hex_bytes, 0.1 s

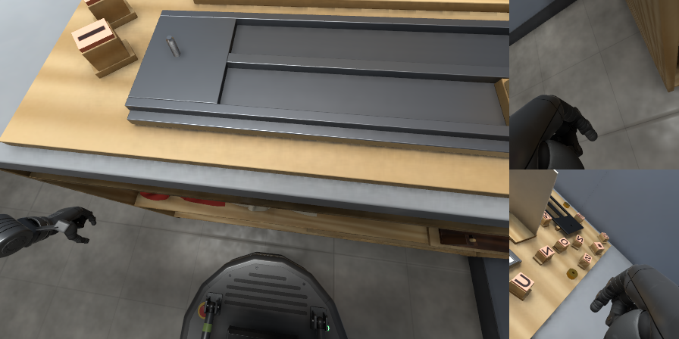R 401 32 61, -3 98 20, -10 -20 97, 25, tips 15 19 125, 15 74 125, 6 43 74, -10 40 66, -22 39 60. L -565 653 34, 1 92 -39, 15 -39 -91, 29, tips 15 -16 125, 15 -77 126, 6 -44 74, -10 -41 66, -21 -39 60. Base. Head 7 42. Camera 1008, -5 94 33, 100 6 0

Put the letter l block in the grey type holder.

800800800800800800BCF80080080080080080080080080080080080080080080084D80D89A80B7E1801B31800800800800800800800800800800800800800800800800800800800800
